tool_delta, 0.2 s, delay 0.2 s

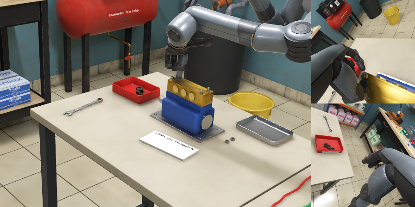R 206 525 1915, 0 100 0, -100 0 3, 96, tips 17 -13 122, 29 106 123, 6 107 125, -18 107 121. L 108 644 1581, 1 100 -1, 10 -1 -100, 10, tips 17 -28 108, 26 -65 109, 6 -44 74, -13 -40 66. Base. Camera 787, 2 43 90, 100 -5 0

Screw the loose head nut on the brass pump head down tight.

R500499499500500500500 L502504500501501411499t500501500i500501500m500500500r500500501
